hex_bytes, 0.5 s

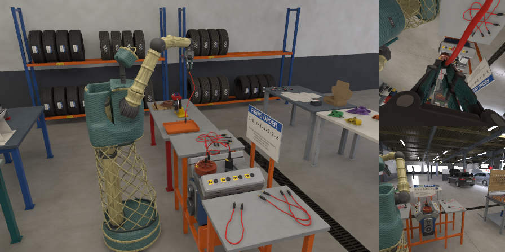R -3 414 2432, 1 86 -50, 99 6 13, 15. Base. Camera 1128, 0 37 93, 100 1 0

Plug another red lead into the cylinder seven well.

800800800800800800FFC800800800
